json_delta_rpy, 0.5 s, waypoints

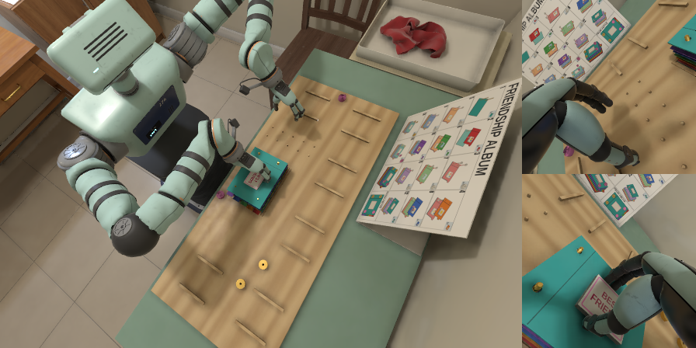R 510 17 858, 1 0 -100, 100 1 1, 48, tips 13 10 105, 18 70 106, 3 70 105. L 493 229 893, 0 0 -100, -100 0 0, 64, tips 13 -1 105, 18 -77 106, 4 -78 105. Base. Camera 739 -164 1551, -29 24 -93, 84 53 -13

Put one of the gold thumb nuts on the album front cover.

{"right": {"position": {"x": 24.9, "y": -38.5, "z": 21.9}, "rotation": {"roll": -0.2, "pitch": 0.6, "yaw": -0.5}, "grip": 0.64, "thumb": {"thumb_x": -1.0, "thumb_y": 1.2, "thumb_z": 0.0}, "index": {"index_x": 0.0, "index_y": -0.5, "index_z": 0.0}, "middle": {"middle_x": 0.0, "middle_y": -0.3, "middle_z": -0.2}}, "left": {"position": {"x": 0.0, "y": 0.5, "z": -0.1}, "rotation": {"roll": 0.2, "pitch": -0.1, "yaw": -0.4}, "grip": 0.80, "thumb": {"thumb_x": 0.0, "thumb_y": 0.3, "thumb_z": 0.0}, "index": {"index_x": -0.1, "index_y": 0.0, "index_z": -0.1}}, "base": {"forward": 0.0, "left": -0.9, "turn_left": 0.0}}
